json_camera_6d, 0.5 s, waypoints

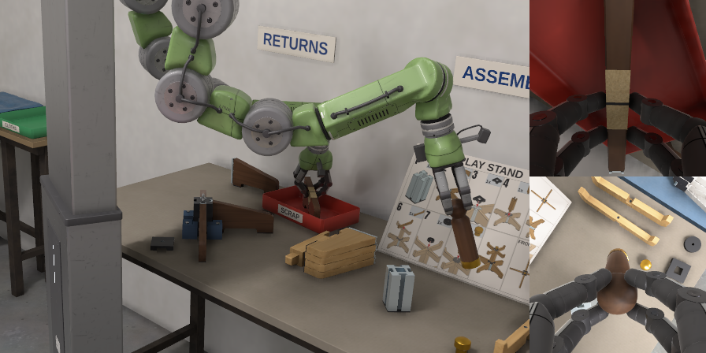R 374 53 1387, 30 91 28, -10 33 -94, 11, tips 19 -12 145, 18 14 145, -18 16 146, -18 -17 146. L 133 38 2059, -9 78 62, -99 -1 -13, 16, tips 18 15 146, 18 -17 146, -18 -16 146, -18 16 146. Base. Camera 758, 5 -95 -32
{"right": {"position": [0.374, 0.053, 1.387], "rotation": [0.949, -0.249, -0.192, -0.105, 0.326, -0.940], "gripper": 0.011, "thumb": [0.019, -0.012, 0.145], "index": [0.018, 0.014, 0.145], "middle": [-0.018, 0.016, 0.146], "ring": [-0.018, -0.017, 0.146]}, "left": {"position": [0.133, 0.038, 2.059], "rotation": [0.093, 0.625, -0.775, -0.992, -0.010, -0.127], "gripper": 0.016, "thumb": [0.018, 0.015, 0.146], "index": [0.018, -0.017, 0.146], "middle": [-0.018, -0.016, 0.146], "ring": [-0.018, 0.016, 0.146]}, "base": [0.000, 0.000, 0.000]}

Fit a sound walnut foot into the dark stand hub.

{"right": {"position": [0.374, 0.052, 1.387], "rotation": [0.949, -0.250, -0.193, -0.105, 0.326, -0.940], "gripper": 0.000, "thumb": [0.018, -0.002, 0.140], "index": [0.018, -0.005, 0.136], "middle": [-0.018, -0.006, 0.136], "ring": [-0.018, 0.007, 0.135]}, "left": {"position": [0.117, -0.048, 2.052], "rotation": [0.190, 0.597, -0.779, -0.978, 0.050, -0.201], "gripper": 0.038, "thumb": [0.018, 0.027, 0.146], "index": [0.018, -0.027, 0.146], "middle": [-0.018, -0.026, 0.146], "ring": [-0.018, 0.027, 0.146]}, "base": [0.000, 0.000, 0.000]}
